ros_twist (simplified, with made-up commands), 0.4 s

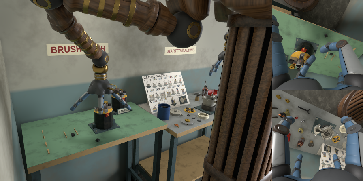R 389 -635 1060, 0 0 -100, 44 90 0, 195, tips 0 -110 179, 109 0 179, 0 109 179, -109 0 179. L 455 393 954, 3 -1 -100, -87 48 -3, 28, tips 0 24 162, 146 0 157, 0 -24 163, -146 0 157. Base. Camera -393 791 1373, 77 -56 -31, -58 -81 3

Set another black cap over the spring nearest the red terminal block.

right_twist: {linear: {x: 0.001, y: 0.000, z: -0.001}, angular: {x: 0.00, y: 0.00, z: 0.00}}
right_gripper: {position: 0.195}
right_thumb: {thumb_x: 0.000, thumb_y: 0.000, thumb_z: 0.000}
right_index: {index_x: 0.000, index_y: 0.000, index_z: 0.000}
right_middle: {middle_x: 0.000, middle_y: 0.000, middle_z: 0.000}
right_ring: {ring_x: 0.000, ring_y: 0.000, ring_z: 0.000}
left_twist: {linear: {x: -0.077, y: 0.086, z: -0.162}, angular: {x: 0.02, y: 0.05, z: -0.66}}
left_gripper: {position: 0.028}
left_thumb: {thumb_x: 0.000, thumb_y: 0.000, thumb_z: 0.000}
left_index: {index_x: 0.000, index_y: 0.000, index_z: 0.000}
left_middle: {middle_x: 0.000, middle_y: 0.000, middle_z: 0.000}
left_ring: {ring_x: 0.000, ring_y: 0.000, ring_z: 0.000}
cmd_vel: {linear: {x: 0.000, y: 0.000}, angular: {z: 0.000}}
